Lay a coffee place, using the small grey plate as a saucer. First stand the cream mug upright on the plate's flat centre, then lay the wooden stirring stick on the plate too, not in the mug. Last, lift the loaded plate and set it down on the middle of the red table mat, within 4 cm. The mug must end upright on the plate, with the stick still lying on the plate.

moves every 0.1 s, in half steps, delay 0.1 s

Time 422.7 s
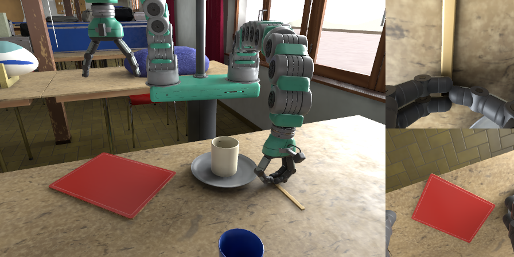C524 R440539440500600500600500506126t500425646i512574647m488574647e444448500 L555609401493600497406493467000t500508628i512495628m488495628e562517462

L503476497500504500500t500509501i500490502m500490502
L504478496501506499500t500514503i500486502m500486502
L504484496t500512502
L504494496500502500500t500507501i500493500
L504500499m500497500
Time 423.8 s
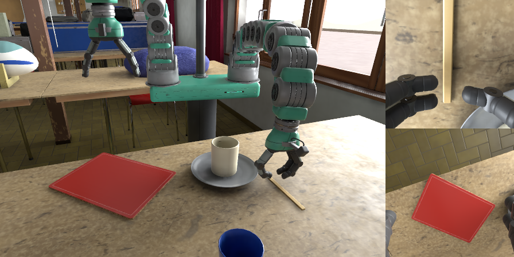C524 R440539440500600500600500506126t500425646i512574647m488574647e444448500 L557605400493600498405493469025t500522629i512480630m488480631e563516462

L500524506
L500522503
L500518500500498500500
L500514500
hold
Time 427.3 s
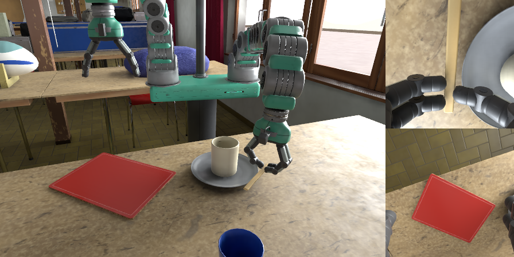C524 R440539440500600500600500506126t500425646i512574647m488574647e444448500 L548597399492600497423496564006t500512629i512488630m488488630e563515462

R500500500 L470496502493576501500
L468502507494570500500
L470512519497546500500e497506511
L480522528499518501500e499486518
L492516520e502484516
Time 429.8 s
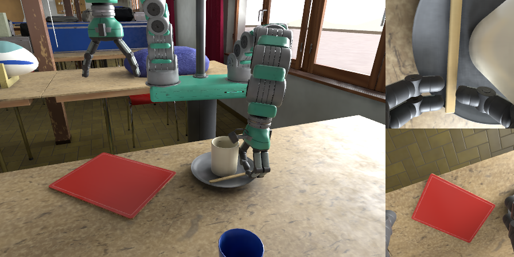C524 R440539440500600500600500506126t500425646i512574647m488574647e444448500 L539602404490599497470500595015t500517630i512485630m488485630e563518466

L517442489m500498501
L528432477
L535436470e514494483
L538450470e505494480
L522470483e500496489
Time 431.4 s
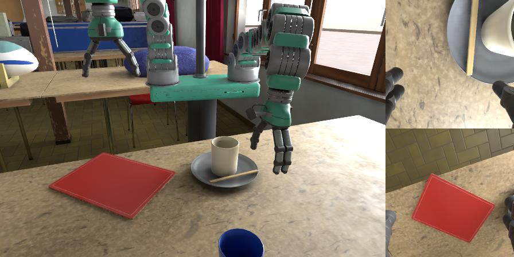C524 R440539440500600500600500506126t500425646i512574647m488574647e445448500 L548585398490599497470500595122t500568647i512430647m488429647e565514462

hold
hold
R515516493499522496500t500503500i500498500m500498500 L504502507499484507500t500496500i500503500m500503500e523482511
R530532487497544492500t500508500i500492500m500492500 L507504515500468514500t500487500i500508500m500509500
R539542483498560487500t500512500i500488500m500488500 L514504520503462517500i500512500m500512500
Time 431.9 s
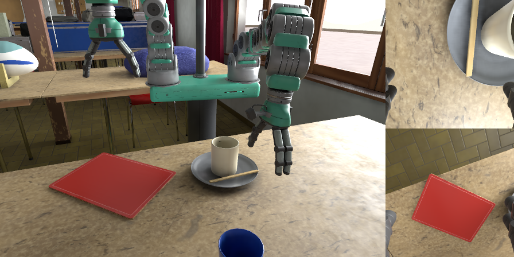C524 R442540439501600500600499500126t500426646i512573647m488573647e445448499 L548586399488599496466499594126t500573645i512427647m488427647e567513463

R542544483500572483500t500511500i500489500m500489500 L513502521504460518500t500490500i500511500m500511500
R542546483501580482500t500508499i500490499m500490499 L511502520504458521500t500493500i500511500m500511500
R539544483501582482500t500506500i500489500m500489500 L509504517504458521500t500495500i500511500m500511500
R538542484505580480500t500505500i500489500m500489500 L510502515506460520500t500496500i500511500m500511500
R535538484507580479500t500506500i500488500m500488500 L509504517509462520500t500495500i500511500m500511500
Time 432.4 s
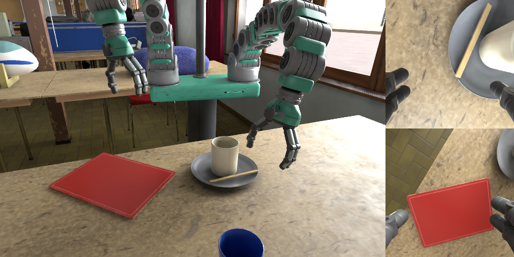C524 R454553434515599495572485432095t500442646i512554647m488554647e445456494 L551587404471596492432485572093t500557646i512446647m488447647e576499470

R535536484510580479500t500507500i500489500m500489500 L509504514510460521500t500493500i500511500m500511500
R534534486513578476500t500508500i500489500m500489500 L507502513511462520500t500492500i500511500m500511500
R534534486514578474500t500508500i500488500m500488500 L509506514511466520500t500491500i500511500m500512500
R532536487517578474500t500509500i500488500m500488500 L506506511511468517500t500491500i500512500m500512500
R532536487520576474500t500509500i500488500m500488500 L504506513511470517500t500492500i500512500m500512500
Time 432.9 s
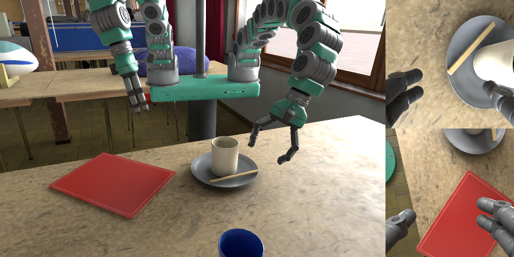C524 R464563430530595489503488401067t500453646i512537647m488537647e443462490 L553588408457590488416465542066t500546646i512463647m488464647e583496473

R532536487522576474500t500509500i500488500m500488500 L506506514513470518500t500492500i500512500m500512500
R532536487525574474500t500511500i500487500m500487500 L506506514514470517500t500489500i500513500m500513500
R534536486527574473500t500512500i500494500m500494500 L506506511514472517500t500488500i500506500m500506500
R534538486528572471500t500512500i500494500m500494500 L504508513514474517500t500488500i500506500m500506500
R534538486529570470500t500513500 L504510513514474517500t500487500
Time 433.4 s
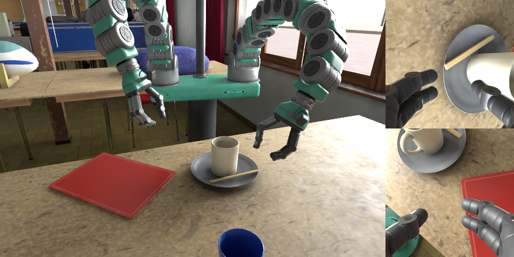C524 R472572426542589485443514419038t500467646i512521647m488521647e442469486 L553589411448584486415450516037t500533646i512478647m488479647e588497474

R537538486532570470500t500502499i500497499m500497499 L503512511514474517500t500496499i500505499m500505499
R538542487535568470500t500508497i500492497m500492497 L503512511514476517500t500498500i500502500m500501500
R539546486537568469500t500505500i500499500m500499500 L500514511513480515500t500498500i500501500
R541550484538566467500t500505499i500498499m500498499 L497516511511482514500t500490497i500506498m500505498
R544552484538560470500t500510497i500494498m500494498 L496518510510486510500t500498500i500500499m500499500
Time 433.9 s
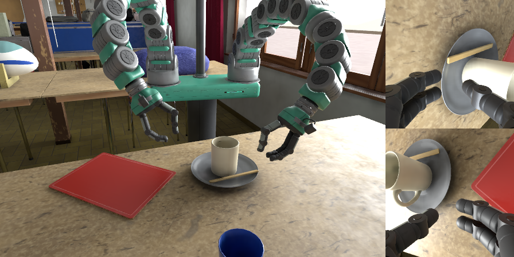C524 R483583422555581481417552479019t500479644i512515645m488515645e440481479 L554592414438577483423437490024t500523646i512482647m488483647e594500476

R545556483537554471500t500499501i500502501m500502501 L494520509507492507500t500499500i500499500
R538554487524536481500t500498502 L492520506i500497501m500497501
R528546494 L490520501
R517526497500502500500 L493512501
L497504500
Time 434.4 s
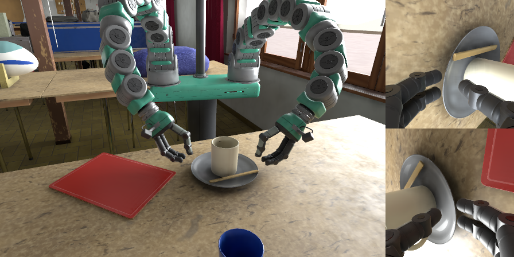C524 R494597419563575478430567525019t500481646i512517646m488517646e442495473 L552597416435574483428433481020t500519645i512483646m488482647e595504476

Ri500501500m500501500
R500500500
R500502500 L500502500
R506510500 L496510499
R511518497 L490518499
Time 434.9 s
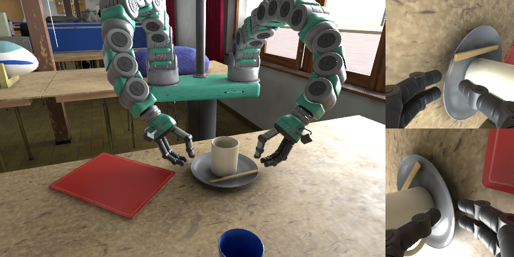C524 R494598418563575477430567525020t500481646i512518647m488518647e443496472 L552598416435574483428433481020t500519645i512482647m488482647e595504476

R514522497 L486522500
R517522497 L484522499
R520518497 L483516497
R518510498 L482510496
R516504498 L483504497
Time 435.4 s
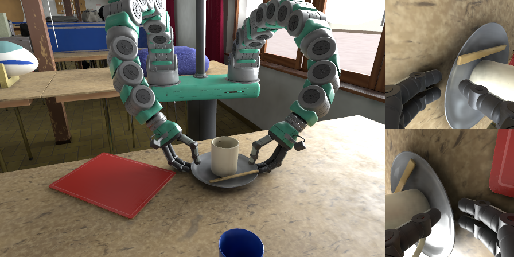C524 R499603418563575478430567525020t500481646i512518646m488518646e447500470 L547603415435574483428433481020t500519645i512483647m488482647e591509474

R516504498 L484504499
R511504497 L489504500
hold
Li500498500
Lm500498500
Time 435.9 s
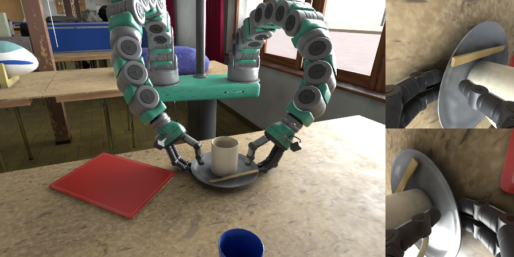C524 R501604417562575478429566525019t500481646i512517646m488517646e448500469 L545604415436575483428434481019t500519645i512483646m488483646e590508474

Ri500502501m500502501
Rt500502500i500500501 Lt500499500i500500501m500501500
R503504500t500506499i500496500m500501500 L496502501t500496500i500503500m500499500
R504504499t500506500i500495500 L494502500i500504500
Rt500505500i500494500 L494502500t500496500i500505500
R504502499t500505500i500499500 Lt500496500i500499500
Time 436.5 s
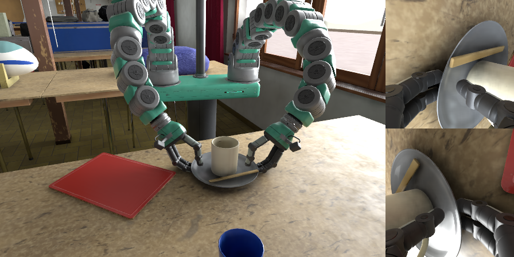C524 R501604417562575478429566525012t500486646i512514647m488517646e449500469 L545604415436575483428434481014t500516645i512485647m488483646e589508474

Rt500505500 Lt500496501i500499500
Rt500505500i500500499 Lt500496501
Rt500505500 Lt500495500m500499501
Rt500501499i500496499m500499500 Lt500494500
Rt500506496i500491497m500494498 Lt500498499i500502499
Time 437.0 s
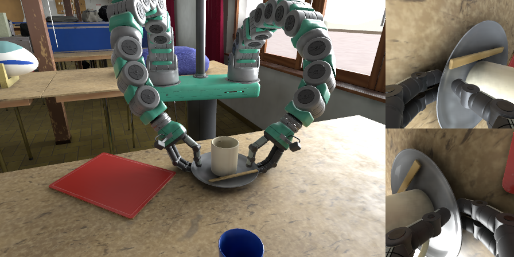C524 R501604417562575478429566525006t500493645i512515647m488517646e449500469 L545604415436575483428434481008t500509646i512484647m488482646e589508474

Rt500513492i500485494m500488496 Lt500493496i500507497m500505498
R503498500494500497500t500518489i500481492m500484494 L496500501496500501500t500487492i500513495m500511496
R503492500490500499500t500515491 L496494501492500503500t500481489i500518493m500516494
R501486501489502500500t500514492i500482492 L496486501489500503500
R501482501490502499500 L497484503490500501500t500488493i500517493m500515494
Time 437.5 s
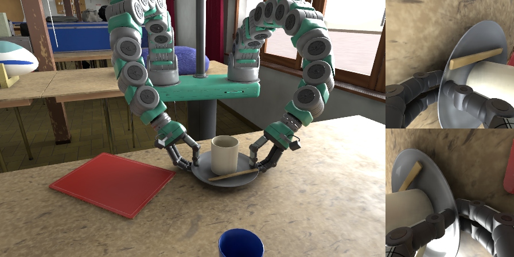C524 R502603417562574474430567523000t500499642i512512646m488514645e447501470 L545603415435574480428432484000t500500641i512487645m488486645e590508474

R503482500493500499500 L497484503494500500500
R503484500 L497484503497500500500
R503488500497500500500 L496488501
L496494501499500501500
hold
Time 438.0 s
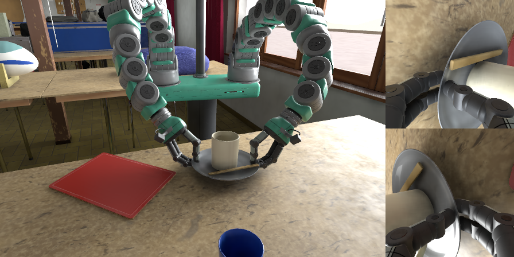C524 R502600417563572471430569520000t500499642i512512646m488514645e446499473 L545600415435573476428432486000t500500641i512487645m488486645e590505477

hold
R490494499503500500500 L484492499503500500500
R476490496506500500500 L470490496506500500500
R462488493506500500500 L455488495506502500500
R450486493506500500500 L446486495506500500500
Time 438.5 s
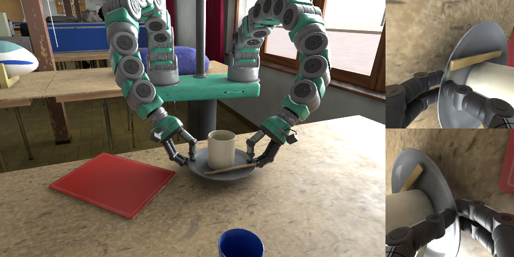C524 R497599417562573473430568522000t500499642i512512646m488514645e443497473 L540598414435573479428432485000t500500641i512487645m488486645e586504476

R436488491 L431488494
R424490489501500499500 L418490492
R414492491 L408492491
R407494489 L400492491
R399496488 L395494492
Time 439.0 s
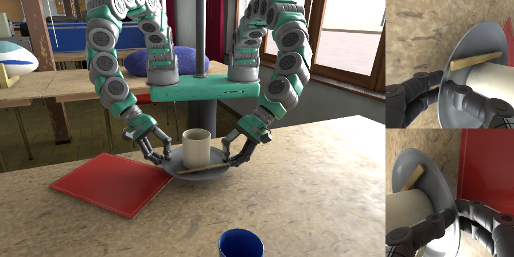C524 R478596414563574474430568523000t500499642i512512646m488514645e433496473 L521597412436574479428433483000t500500641i512488645m488486645e574503474

R398496487 L392496492
R399498488 L392498490
R399498488t500512493m500485494 L394498488
R398500487 L392502490
R402504491 L397504491
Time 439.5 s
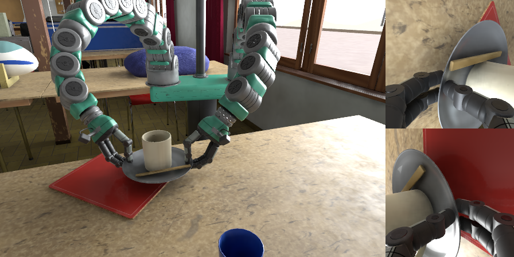C524 R448596411563574475430568523000t500499642i512512646m488514645e412501473 L491597409436574480428433483000t500500641i512488645m488486645e549507472

R408504488 L402502491
R416504491 L411502491
R428506491 L424508495
R441510495 L435510495
R453508493 L449506495
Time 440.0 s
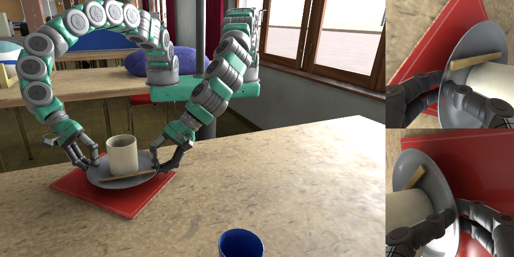C524 R426599408563574475430568523000t500499642i512512646m488513645e400509473 L470599406436574480428433483000t500500641i512488645m488486645e534514470

R467506496 L462506499
R484512499 L480510500501500501500
R496514499503500500500 L492514500t500489494m500515494
R503514497506500500500 L497514500504500501500
R503510497506500500500 L497512500506500500500
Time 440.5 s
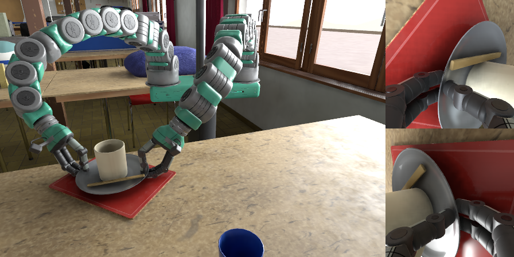C524 R422602408563574477430567525000t500499642i512512646m488513645e398513472 L465602406435574481428433482000t500500641i512487646m488486645e531518469

R503504497 L497506500506500500500
hold
R503502500
hold
Rt500510495i500487494m500490496 L496502501t500491496i500513495m500511496
R503498500t500503499i500495499m500497499 L496500501t500497499i500504499m500504499
Rt500499500i500501500m500501500 L496498501t500501500i500499500m500499500
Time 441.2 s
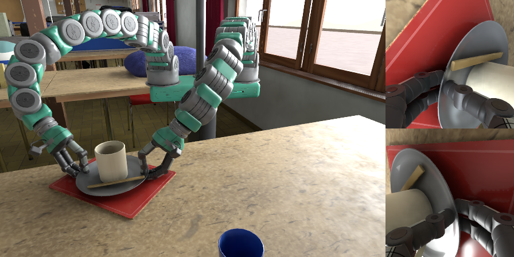C524 R422603408563575478430567525000t500498642i512511646m488513645e398514471 L465602405436575483428433480000t500501642i512488645m488486645e532520469

R504498499t500499500i500501500m500501500
Rt500498500i500501500m500501500 Lt500502500i500499499m500499499
Rt500497500i500501499m500502499 Lt500503500i500499499m500499499
R499498501t500491501i500505499m500506500 L501500501t500509501i500496500m500495500
R489498506t500487502i500506499m500509500 L514500506t500514502i500494500m500492500
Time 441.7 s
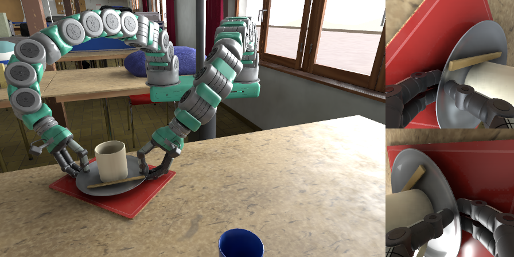C524 R422602408563575478430567525003t500495642i512515646m488516645e398513471 L465602406436575483428433481003t500503642i512484646m488483645e531519469

R475496512t500488502i500506500m500510501 L530496510t500513503i500493501m500491501
R466484523t500492502m500510502 L543484517t500509502m500491501
R465468533i500502501m500510502 L547470524t500505502m500492502
R471450541t500498501i500499501m500503501 L547452535t500503501i500501500m500499501
R481436548m500496500 L547434541i500504500m500504500
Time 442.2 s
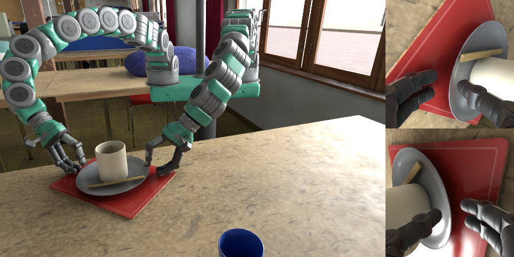C524 R416598412563574477430567525025t500482645i512521646m488527647e394510475 L473599409435574482428433480026t500518645i512477647m488473646e537512471

R488428550t500499500i500498500m500493500 L543430545m500507500
R493428547t500499500m500493500 L536426544t500501500m500507500
R496440541m500495500 L527436538
R497450531 L521450530
R502474518 L513470518
